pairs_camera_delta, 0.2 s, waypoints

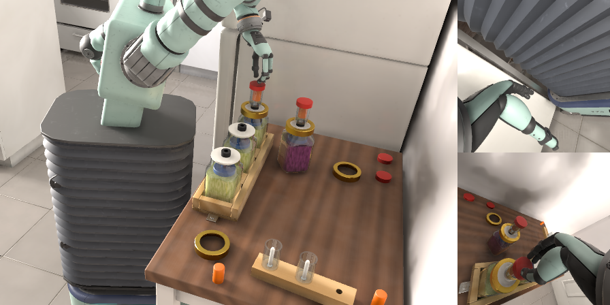R 80 -196 1174, -7 84 55, 45 52 -73, 19, tips 13 22 104, 18 54 105, 4 54 106. L -284 7 1788, -8 83 55, -68 -44 58, 81, tips 13 10 103, 18 -89 104, 3 -89 105. Base. Camera 1521, 8 -83 -55

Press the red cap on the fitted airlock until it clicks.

R: position x=+0 y=+2 z=+1 grip=-5 thumb thumb_x=+0 thumb_y=+5 thumb_z=-1 index index_x=+0 index_y=-3 index_z=-1 middle middle_x=+0 middle_y=-2 middle_z=-1 | L: position x=+0 y=+0 z=+0 rotation rx=+0.1 ry=+0.0 rz=+0.0 | base forward=+0 left=+0 turn_left=+0.0
